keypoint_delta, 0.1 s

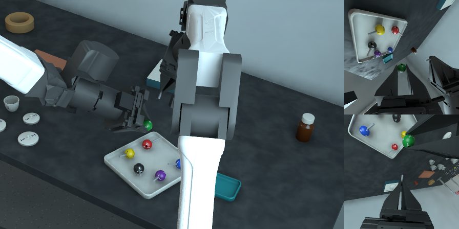R 36 702 984, -30 84 46, -91 -39 11, 3. L 0 736 905, 83 51 22, 13 -56 82, 22. Camera 852, 5 61 79, 100 -8 0

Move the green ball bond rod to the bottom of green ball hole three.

R483498495496502494502509486 L505505495509482496501493523
